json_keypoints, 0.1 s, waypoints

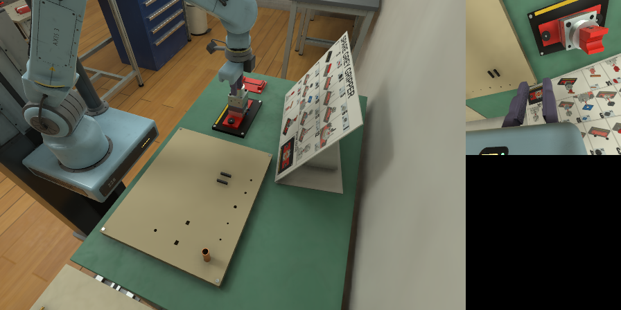R 483 269 172, 0 1 -100, 6 100 1, 24. Base. Camera 712 -303 602, -26 58 -77, 92 38 -2
{"arm": {"points": [483.3, 268.0, 291.6, 481.9, 246.9, 171.5, 484.3, 290.5, 171.7]}, "base": [0.0, 0.0, 0.000]}

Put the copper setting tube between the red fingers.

{"arm": {"points": [502.3, 167.8, 271.6, 502.4, 146.8, 151.4, 503.5, 190.4, 151.8]}, "base": [0.0, -0.5, 0.000]}
